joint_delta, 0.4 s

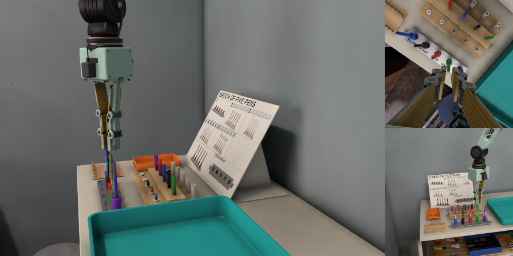R joints 46 34 112 0 34 -165, 520 -499 987, 0 0 -100, -87 -49 0, 15. Torso joints 152. Camera -449 -431 1223, 94 -28 -21, -29 -96 -1

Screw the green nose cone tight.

R500501505499490469500
